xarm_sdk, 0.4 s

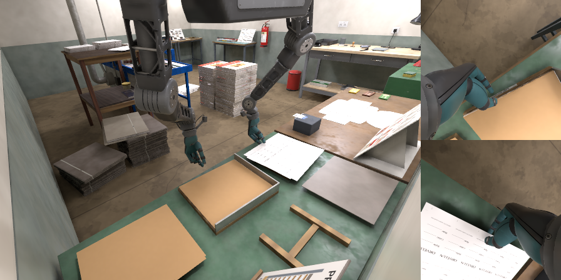R 152 -334 855, -83 -4 -56, 56 -8 -82, 2, tips 15 35 124, 16 58 126, 7 44 74, -10 40 66. L 199 31 878, -82 7 -56, -57 -4 82, 5, tips 15 -32 124, 16 -61 125, 6 -44 75, -10 -40 66. Base. Camera -438 484 1465, 67 -53 -51, -64 -77 -4
right.set_servo_cartesian([151.6, -334.0, 855.1, -124.4, 4.9, 89.4])
right.set_gripper_position(14)
right.move_thumb(14.7, 34.5, 124.5)
right.move_index(15.7, 58.4, 126.3)
right.move_middle(6.6, 43.8, 74.1)
right.move_ring(-9.7, 39.9, 66.1)
left.set_servo_cartesian([198.6, 31.4, 878.4, 124.3, 3.8, -91.9])
left.set_gripper_position(48)
left.move_thumb(14.6, -31.9, 124.0)
left.move_index(15.5, -60.8, 124.9)
left.move_middle(5.8, -43.8, 74.5)
left.move_ring(-9.6, -39.9, 65.6)
base.move(0.0, 0.0, 0.0)

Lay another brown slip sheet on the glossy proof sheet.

right.set_servo_cartesian([150.9, -334.8, 855.2, -124.4, 4.9, 89.3])
right.set_gripper_position(0)
right.move_thumb(14.8, 42.6, 124.6)
right.move_index(17.2, 48.7, 124.8)
right.move_middle(6.5, 43.9, 73.7)
right.move_ring(-9.8, 40.6, 65.3)
left.set_servo_cartesian([221.1, 104.1, 878.0, 124.3, 3.8, -91.4])
left.set_gripper_position(63)
left.move_thumb(14.7, -30.9, 124.0)
left.move_index(14.9, -62.8, 125.0)
left.move_middle(5.7, -43.6, 74.4)
left.move_ring(-9.6, -40.3, 65.2)
